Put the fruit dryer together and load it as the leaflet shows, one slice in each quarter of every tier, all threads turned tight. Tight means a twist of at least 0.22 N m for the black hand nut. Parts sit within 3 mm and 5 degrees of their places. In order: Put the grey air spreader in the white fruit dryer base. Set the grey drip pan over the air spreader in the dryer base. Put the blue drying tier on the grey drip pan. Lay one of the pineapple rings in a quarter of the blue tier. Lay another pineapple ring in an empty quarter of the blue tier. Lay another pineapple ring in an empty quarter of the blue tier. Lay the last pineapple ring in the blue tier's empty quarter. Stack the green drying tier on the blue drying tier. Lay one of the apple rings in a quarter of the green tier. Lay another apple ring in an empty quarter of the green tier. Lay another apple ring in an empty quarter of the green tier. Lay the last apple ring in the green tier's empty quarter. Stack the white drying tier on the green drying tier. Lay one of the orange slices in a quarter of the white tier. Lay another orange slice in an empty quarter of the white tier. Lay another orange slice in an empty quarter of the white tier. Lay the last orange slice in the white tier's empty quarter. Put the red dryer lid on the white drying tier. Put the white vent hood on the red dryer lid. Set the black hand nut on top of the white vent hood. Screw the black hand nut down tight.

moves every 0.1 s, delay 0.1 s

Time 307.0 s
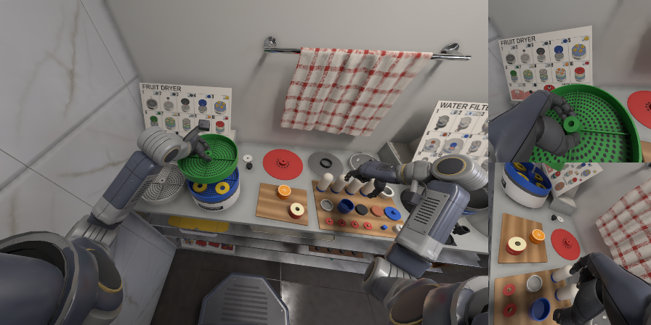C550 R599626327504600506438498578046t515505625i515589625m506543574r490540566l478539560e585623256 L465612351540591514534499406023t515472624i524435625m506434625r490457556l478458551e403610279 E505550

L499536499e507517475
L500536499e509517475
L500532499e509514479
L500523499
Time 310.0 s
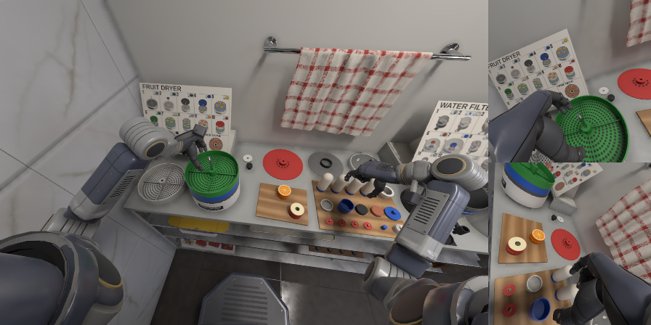C550 R599626327504600506438498578046t515505625i515589625m506543574r490540566l478539560e585623256 L463606343524597502504501400069t515495624i524412625m507411625r490460566l479460559e395601281 E505550

L547502485500517507500e517488532
L550506484501517506500e522491531
L551509485501517505500e526493529
L550512486501516505500e529494527
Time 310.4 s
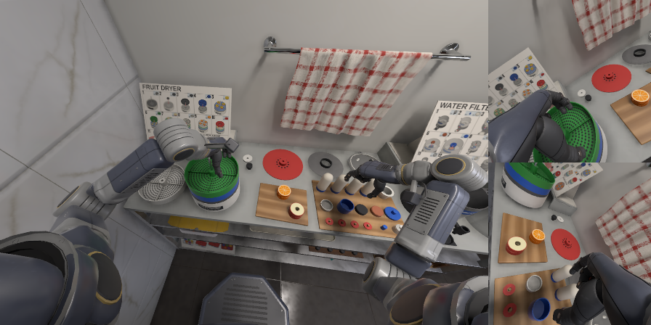C550 R599626327504600506438498578046t515505625i515589625m506543574r490540566l478539560e584623256 L484607336514599498478501402069t515495624i524412625m507411625r490460566l479460560e402595295 E505550

L546515488502515505500e528497522
L542518489502513503500e527501516
L539521491502511502500e525503512
L537524492502510502500
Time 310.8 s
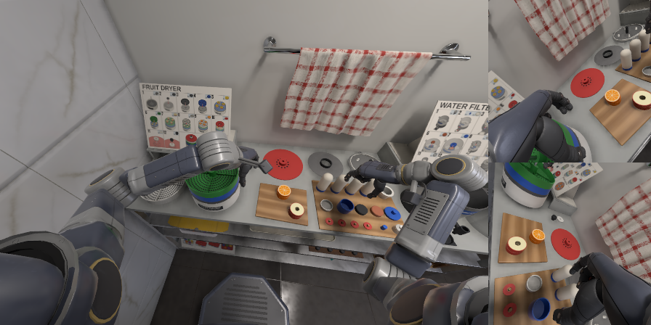C550 R599626327504600506438498578046t515505625i515589625m506543574r490540566l478539560e584623256 L504615332507600498458501409069t515495624i524412625m507411625r490460566l479460560e414594305 E505550

L535525493502510502500
L534526494502509502500
L534527494502509501500
L534527493502509501500e523504504
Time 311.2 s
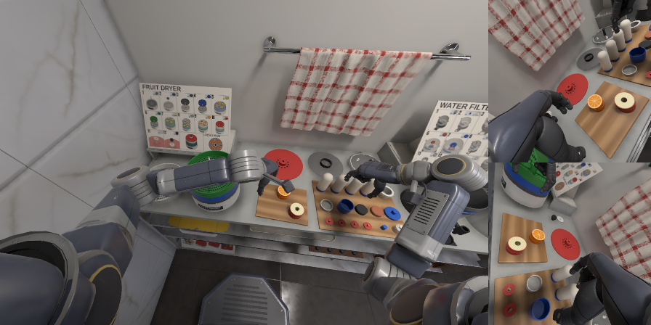C550 R599626327504600506438498578046t515505625i515589625m506543574r490540566l478539560e584623256 L520626329502600499445501417069t515495624i524412625m507411625r490460566l479460560e426596309 E505550

L534527493503509501500e525502505
L534527494503509501500
L533527494502509502500
L533527494502509502500
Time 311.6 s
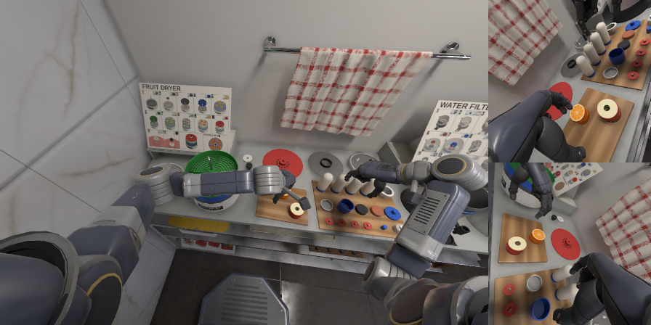C550 R599626327504600506438498578046t515505625i515589625m506543574r490540566l478539560e584623256 L535639327499600503433502425069t515495624i524412625m507411625r490460566l479460560e437598310 E505550

L534527494502509501500
L532526494502508501500e528500499
L526520496502507500500
L518514497502505500500
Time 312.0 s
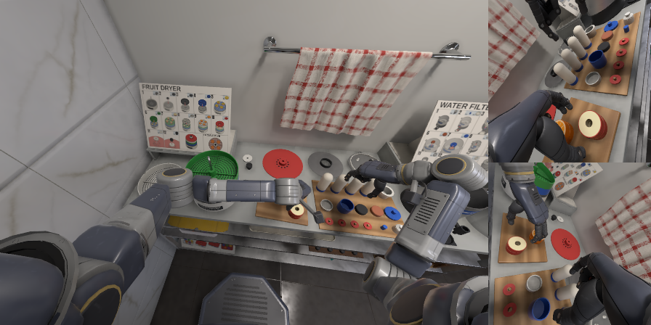C550 R599626327504600506438498578046t515505625i515589625m506543574r490540566l478539560e584623256 L551652324497600506423501436069t515495624i524412625m507411625r490460566l479460560e453599310 E505550

L508507498
hold
L499499500
hold
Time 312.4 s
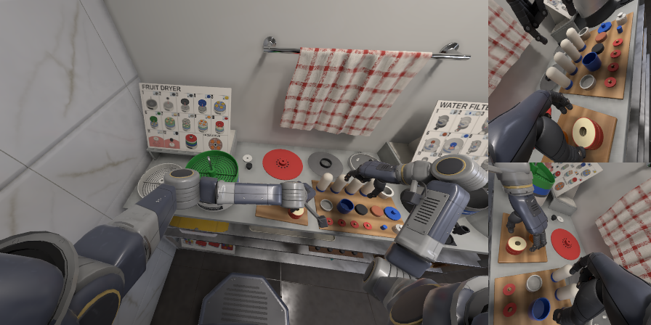C550 R599626327504600506438498578046t515505625i515589625m506543574r490540566l478539560e584623256 L553654324497600507422502437069t515495624i524412625m507411625r490460566l479460560e455599309 E505550

L499500499
L498507496
L497514494
L497516495
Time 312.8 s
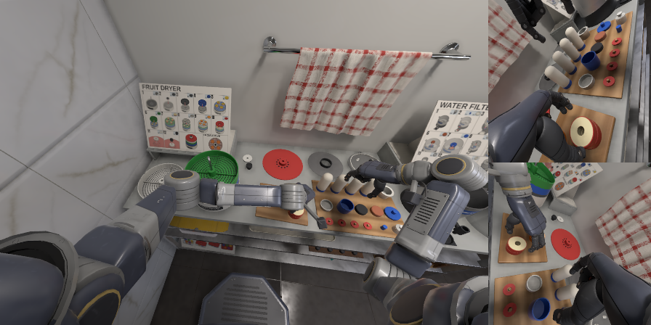C550 R599626327504600506438498578046t515505625i515589625m506543574r490540566l478539560e584623256 L553656323497600507422502437069t515495624i524412625m507411625r490460566l479460560e455600309 E505550

L498514498
L499508499
L499502499
hold
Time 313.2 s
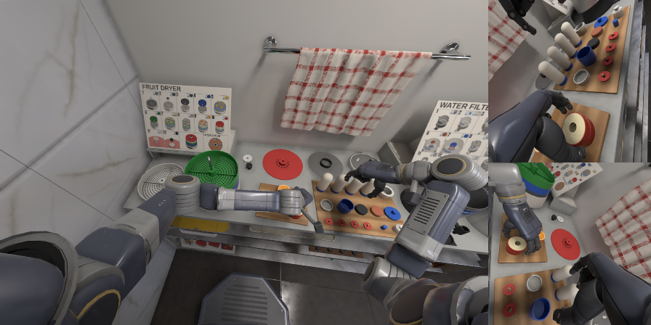C550 R599626327504600506438498578046t515505625i515589625m506543574r490540566l478539560e584623256 L553661323497600507422502437069t515495624i524412625m507411625r490460566l479460560e455603307 E505550

Lt500496500i500506500m500504500
Lt500490500i500507500m500510500
Lt500495500m500505500
Lt500496500i500505500m500505500
Lt500496500m500503500
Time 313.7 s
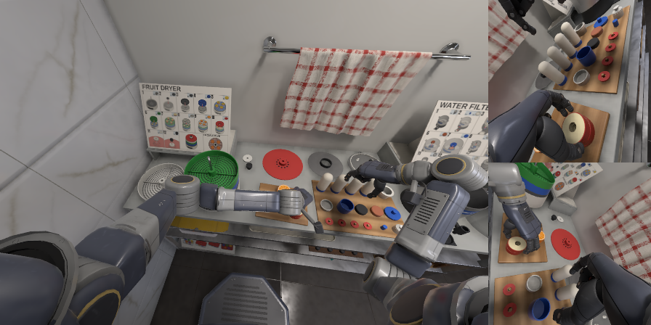C550 R599626327504600506438498578046t515505625i515589625m506543574r490540566l478539560e584623256 L553661323497600507422502437055t515488624i524418625m507419625r490460566l479460560e455603307 E505550

Lt500497500i500502500m500502500l500500499
Lt501493499i499503500m500503499r500500497l500500497
hold
Lt500493499i500504500m500504499r500500497
Li500505500m500504500r500500497l500500498
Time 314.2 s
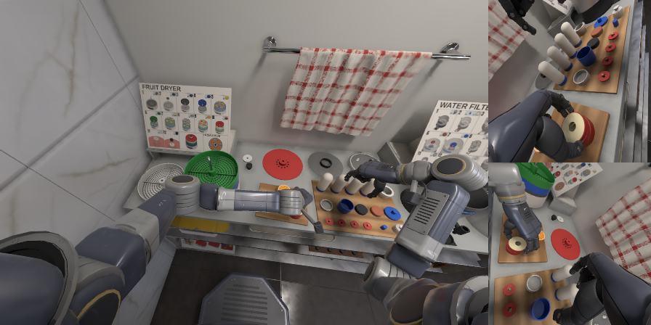C550 R599626327504600506438498578046t515505625i515589625m506543574r490540566l478539560e584623256 L553661323497600507422502437051t515486624i523420625m506420625r490460563l479460557e455603307 E505550

Ll501499498
Lr500500497l501499498
Lt500493500l500499498
L498500499
Lt500494500i500503500r500499498l500499498
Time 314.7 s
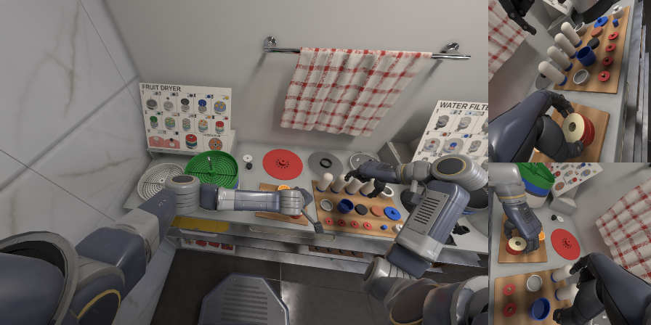C550 R599626327504600506438498578046t515505625i515589625m506543574r490540566l478539560e584623256 L553661323497600507422502437050t515486624i524421625m507421625r490460560l479459554e455603307 E505550

Ll500500499
Lt500495500i500502500r500498499
Lm500502500
Lt500496500r499499501l500500501
L499494499
L499484499r500500502l501501501e500491506
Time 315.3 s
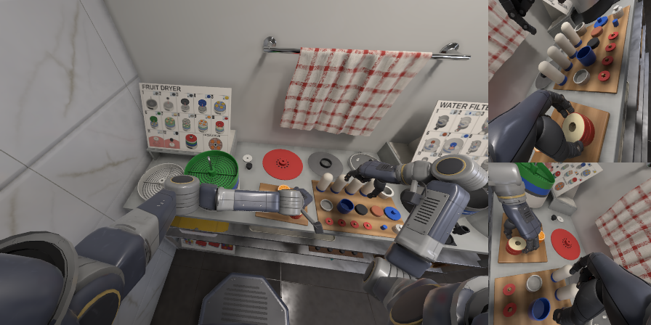C550 R599626327504600506438498578046t515505625i515589625m506543574r490540566l478539560e584623256 L552661323497600507422502437050t515486625i524421625m507421625r490458558l478459553e454603307 E505550

L498470500l501501501e499486510
L498458500e499483511
L495452501e497481512
L488450504e492480512
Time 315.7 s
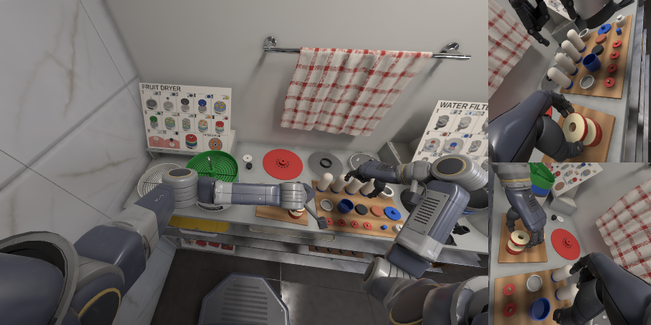C550 R599626327504600506438498578046t515505625i515589625m506543574r490540566l478539560e584623256 L552649323497600507422502437050t515487625i524421625m507421625r490458560l479460554e454598310 E505550

L480453507e484482511
L471459511e476484509
L463467514
L458474516
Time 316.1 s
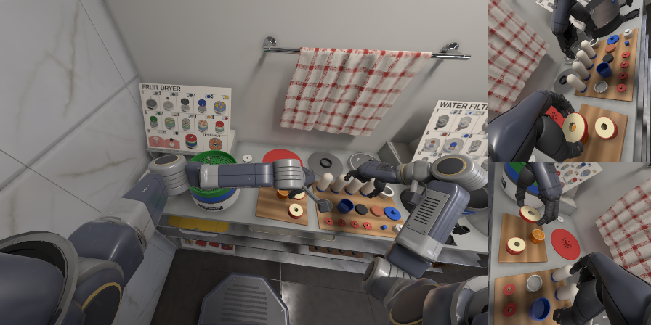C550 R599626327504600506438498578046t515505625i515589625m506543574r490540566l478539560e584623256 L544629326497600507422502437050t515487625i524421625m507421625r490458560l479460554e447590315 E505550

L455481518
L454484519e458494494
L454485518e459493492
L453486518e460495489
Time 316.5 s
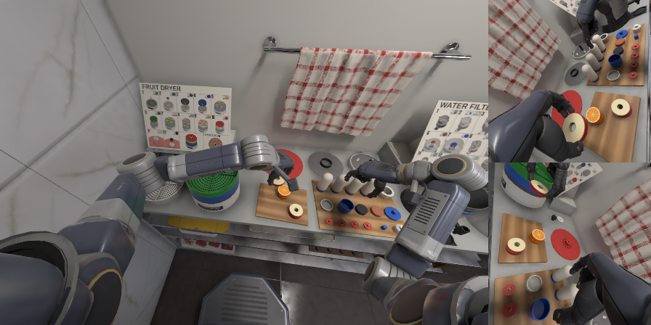C550 R599626327504600506438498578046t515505625i515589625m506543574r490540566l478539560e584623256 L525620334497600507422502437050t515487625i524421625m507421625r490458560l479460554e429588314 E505550

L453487519e462496486
L454486519t501495499
L454485518
L453485518
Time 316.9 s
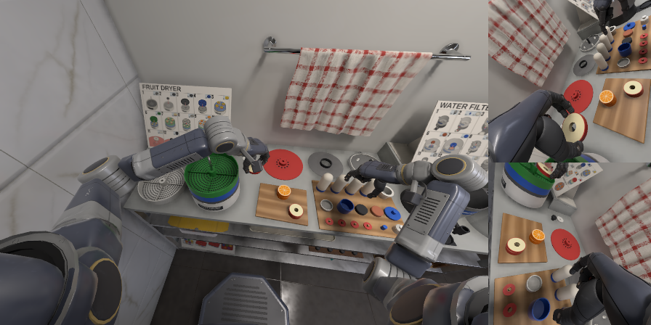C550 R599626327504600506438498578046t515505625i515589625m506543574r490540566l478539560e584623256 L505614343497600507422502437050t515487625i524421625m507421625r490458560l479460554e412586308 E505550

L453486519e473494483
L454487519e475493484
L453489519e479495484
L453491519e482498484
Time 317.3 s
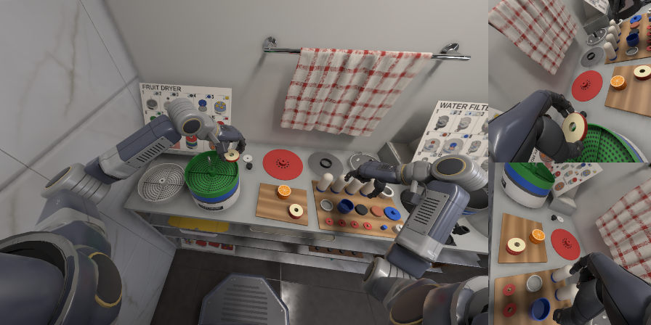C550 R599626327504600506438498578046t515505625i515589625m506543574r490540566l478539560e584623256 L485608352497600507422502437050t515486624i524421625m507421625r490458560l479460554e400584300 E505550

L452494519e485499484
L452499518e487501485
L459510516e491506486
L472525511e497513488
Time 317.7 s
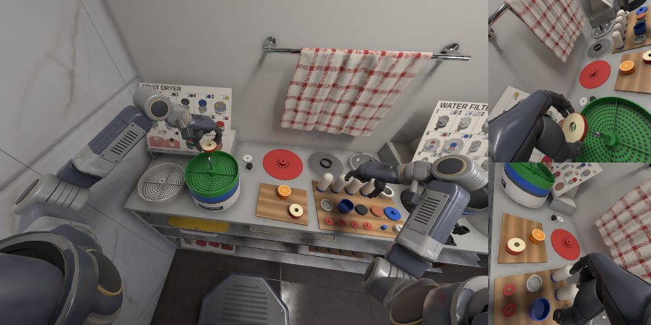C550 R599626327504600506438498578046t515505625i515589625m506543574r490540566l478539560e585623256 L464606361497600507422502437050t515486624i524421625m507421625r490458560l479460554e392584292 E505550

L485535506e501518489
L494541501e504521489
L499541499e505521490
L500540498e506520491
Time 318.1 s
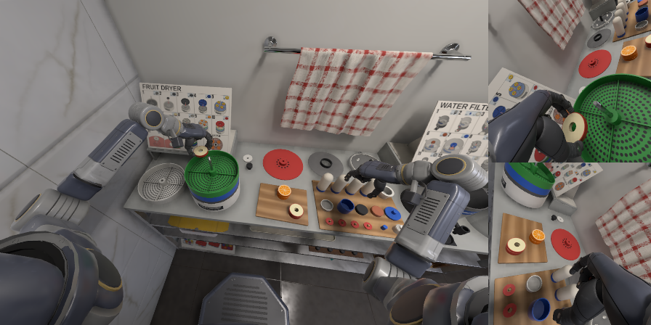C550 R599626327504600506438498578046t515505625i515589625m506543574r490540566l478539560e585623256 L455620364497600506422502437050t515486624i524421625m507421625r490458560l479460554e392591286 E505550

L500534499
L500524499
L500514499
hold
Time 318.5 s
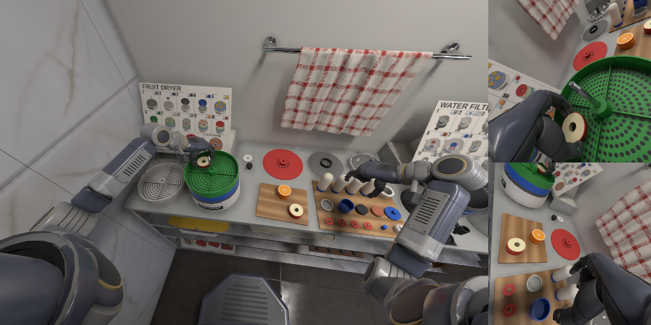C550 R599626327504600506438498578046t515505625i515589625m506543574r490540566l478539560e585623256 L455635364497600507422502437050t515486624i524421625m507421625r490458560l479460554e394599282 E505550

L500500499
hold
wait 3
L501499499
hold
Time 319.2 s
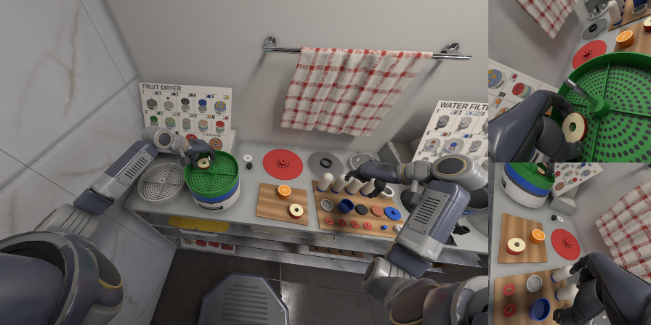C550 R599626327504600506438498578046t515505625i515589625m506543574r490540566l478539560e585623256 L455636364497600507422502437050t515486624i524421625m507421625r490458560l479460554e394599282 E505550

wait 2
Lt500498500i500501500m500501500
Lt500499500i500501500m500501500
Lt500502500i500498500m500498500
Lt500503500i500497500m500497500
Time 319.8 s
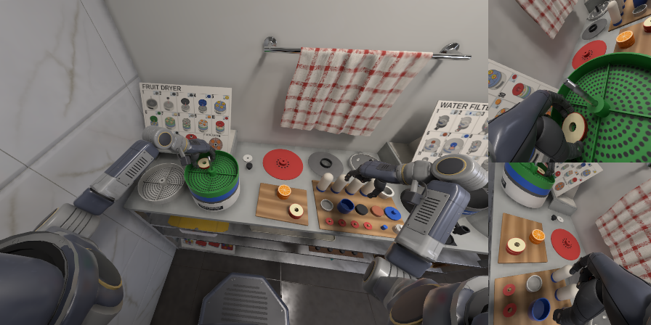C550 R599626327504600506438498578046t515505625i515589625m506543574r490540566l478539560e585623256 L456636364497600507422502437052t515488624i524421626m507421626r490458560l479460554e394599282 E505550

Lt500504500i500496500m500496500
Lt500507500i500492500m500492500r500501502l500500501
Lr500500502l500500502
Lr500500502l500500503
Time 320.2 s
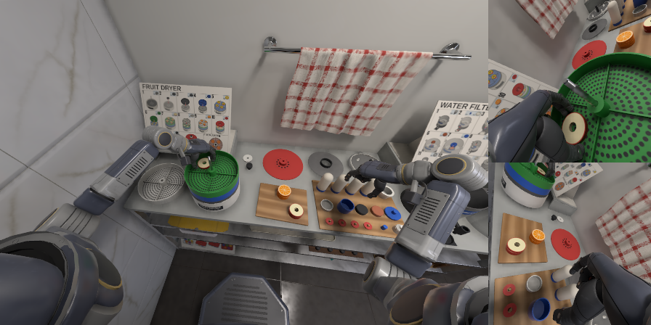C550 R599626327504600506438498578046t515505625i515589625m506543574r490540566l478539560e585623256 L456636364497600507422502437064t515493624i524414626m507414626r490459561l479460555e394599282 E505550

Lr500500502
Ll500500502
L500493498r500500502
L500483498l500500501
L500470499r500500502
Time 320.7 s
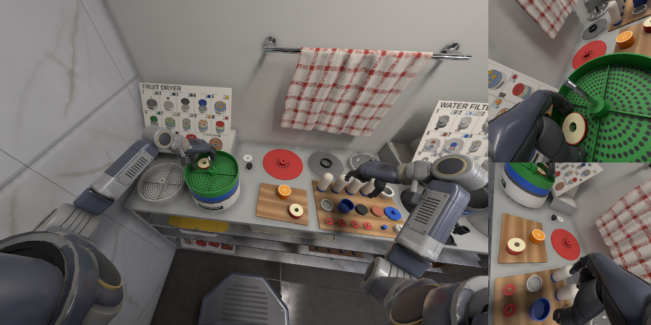C550 R599626327504600506438498578046t515505625i515589625m506543574r490540566l478539560e585623256 L456634364497600507422502437069t515495624i524412626m507412626r490459564l478460558e394598283 E505550

L500457499l500501501e494477513
L501450498r500501501e493472515
L504448497e496472516
L516458493e501477517
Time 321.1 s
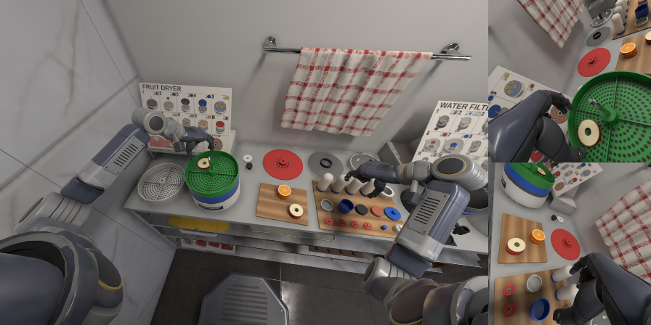C550 R599626327504600506438498578046t515505625i515589625m506543574r490540566l478539560e585623256 L456618364497600507422502437069t515495624i524412626m507412626r490459566l478461559e391590287 E505550

L532473486l501500500e507485518
L543488480e511493517
L548498479e515497518
L549505479e518500518
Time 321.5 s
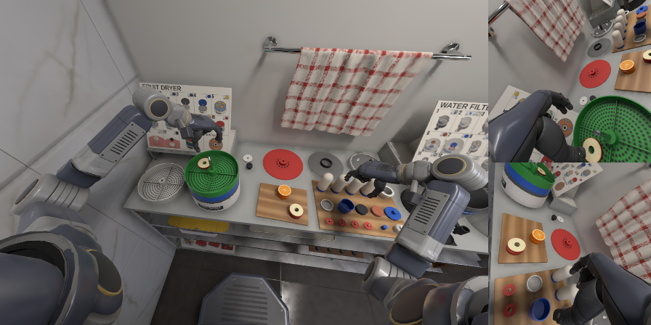C550 R599626327504600506438498578046t515505625i515589625m506543574r490540566l478539560e585623256 L468605359497600507422502437069t515495624i524412626m507412626r490460566l479461559e394583294 E505550

L548509479e521501519
L547512479
L546513479
L546513479
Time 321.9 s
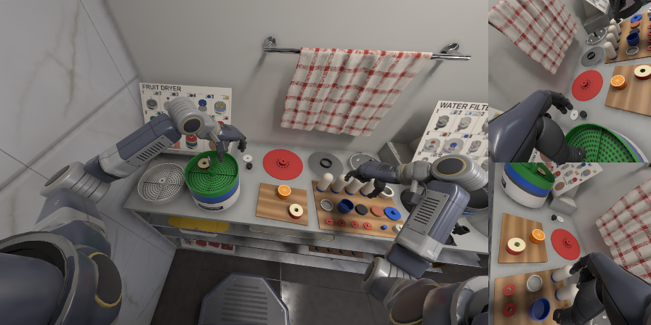C550 R599626327504600506438498578046t515505625i515589625m506543574r490540566l478539560e585623256 L492610349497600507422502437069t515495624i524412626m507412626r490460566l479461559e405585304 E505550

L546514479e531503518
L546514479e534502517
L546513479e537503516
L546514479e540504514
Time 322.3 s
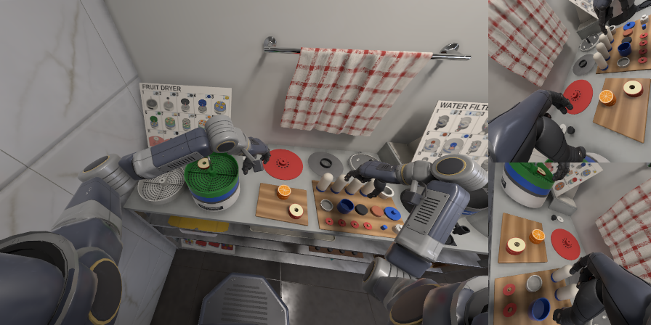C550 R599626327504600506438498578046t515505625i515589625m506543574r490540566l478539560e584623256 L510615341497600507422502437069t515495624i524412626m507412626r490460566l479461559e416586310 E505550

L546514479e541504511
L545514479e542504508
L545515479e543505505
L542520481e540507501
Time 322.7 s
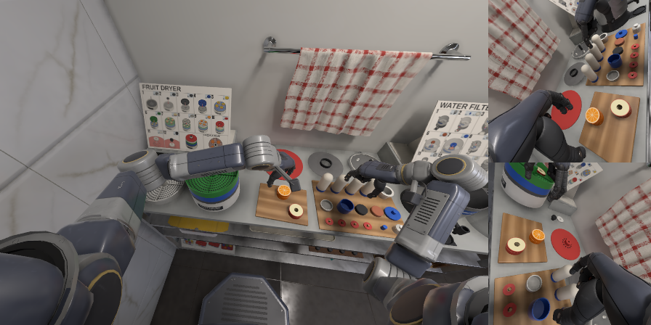C550 R599626327504600506438498578046t515505625i515589625m506543574r490540566l478539560e584623256 L531622332497600507422501437069t515495624i524412626m507412626r490460566l479461559e435587315 E505550

L538527483e536510497
L530533485e528513494
L522537489e519516491
L514539493e512516490
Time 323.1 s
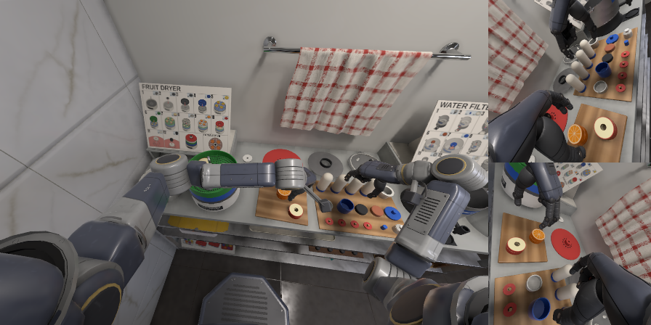C550 R599626327504600506438498578046t515505625i515589625m506543574r490540566l478539560e584623256 L548633324496600507422501437069t515495624i524412626m507412626r490460566l479461559e451591314 E505550

L507540495e506517490
L502537497e502515491
L500529499
L499517499
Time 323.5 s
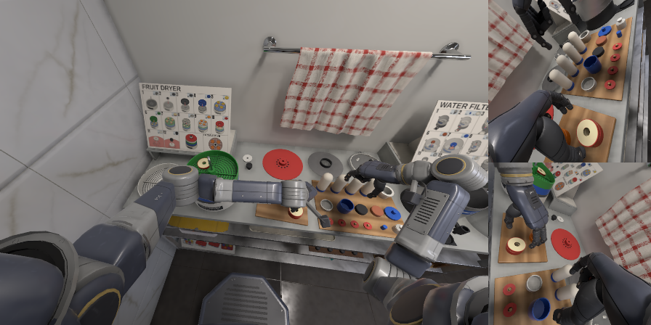C550 R599626327504600506438498578046t515505625i515589625m506543574r490540566l478539560e584623256 L553651322497600507422501437069t515495624i524412626m507412626r490460566l479461559e455598310 E505550

L499507499
hold
hold
hold
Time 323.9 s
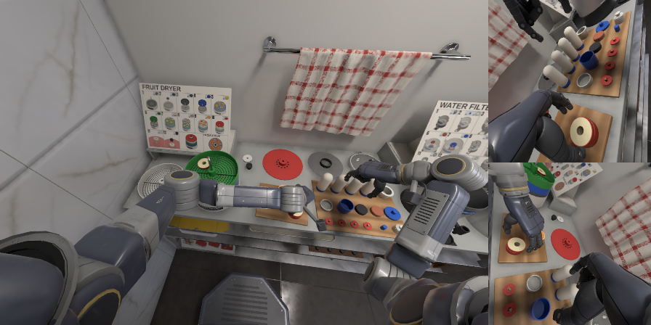C550 R599626327504600506438498578046t515505625i515589625m506543574r490540566l478539560e584623256 L553656322497600507422502437069t515495624i524412626m507412626r490460566l479461559e455600309 E505550

hold
hold
L498499500
hold
L498499499
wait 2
L498508499
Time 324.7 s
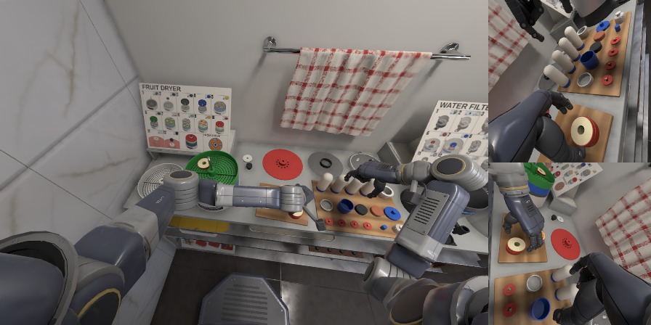C550 R599626327504600506438498578046t515505625i515589625m506543574r490540566l478539560e584623256 L552656323497600507422502437069t515495624i524412626m507412626r490460566l479461559e454600309 E505550

L498516500
L498517500
L499514499
L498508499
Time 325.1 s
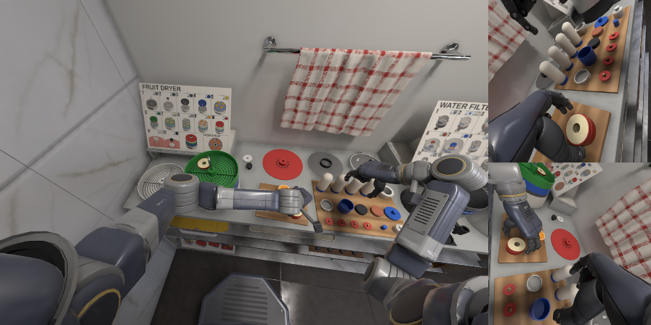C550 R599626327504600506438498578046t515505625i515589625m506543574r490540566l478539560e584623256 L552661323497600507422502437069t515495624i524412626m507412626r490460566l479461559e454602307 E505550

hold
L499499499
Lt500494501i499504500m500504500
Li499510500m500510500
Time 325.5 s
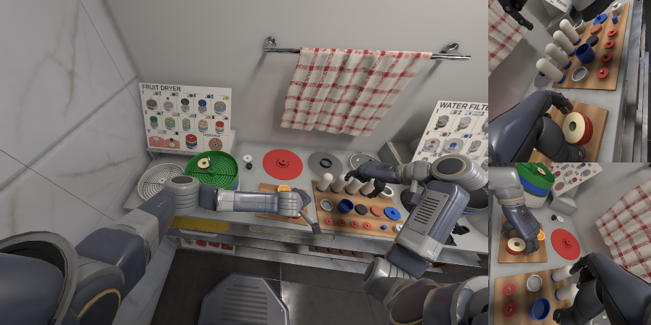C550 R599626327504600506438498578046t515505625i515589625m506543574r490540566l478539560e584623256 L552664323497600507422502437069t515495624i524412626m507412626r490460566l479461559e454603306 E505550

Lt500495500m500505500
Lt500497500i500504500m500505500
Lt500497500i500502500m500503500
Lt500501500i500501500m500501500
Lt500496499i500503499m500502499r500500499l500500499
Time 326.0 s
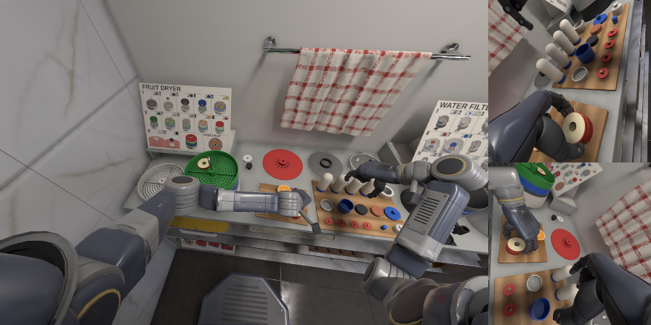C550 R599626327504600506438498578046t515505625i515589625m506543574r490540566l478539560e584623256 L552664323497600507422502437054t515489625i523420626m507420626r490460566l479461559e454603306 E505550

Lt500494499i500504499m500502499r500500497l500500497
Lt500492499i500505499m500504499
Li500505500r500500497l501500497
Lt501493500i500505500m500504500r500500497l501499498
